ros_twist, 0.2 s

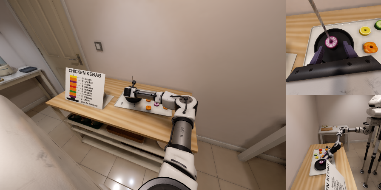R 794 456 83, 70 34 -63, 44 -90 0, 63. Base. Camera 244 43 608, 67 39 -63, 50 -86 0

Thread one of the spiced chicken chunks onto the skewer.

twist: {linear: {x: 0.013, y: -0.123, z: -0.004}, angular: {x: -0.01, y: 0.02, z: 0.11}}
gripper: {position: 0.063}
cmd_vel: {linear: {x: 0.000, y: 0.000}, angular: {z: 0.00}}
